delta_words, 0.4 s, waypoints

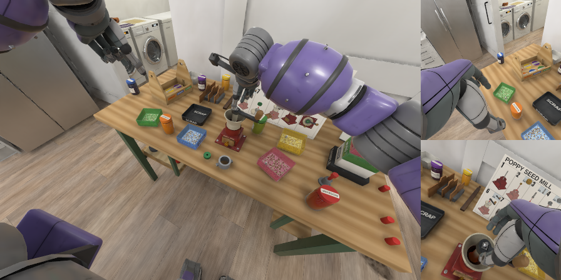R 97 297 433, -13 99 6, 50 1 87, 46, tips 15 16 124, 24 78 125, 6 77 125, -10 40 66. L -197 144 371, 22 94 27, 77 0 -64, 44, tips 15 -6 124, 15 -87 125, 6 -44 74, -10 -40 66. Base. Head 18 49. Camera 502, 0 76 65, 100 0 0

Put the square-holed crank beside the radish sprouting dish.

R right 1 down 27 away 1 tipright 1 open 1t500500500r500501500 L right 0 open 1t500501500i500500500m500500501r499500500 B500500500
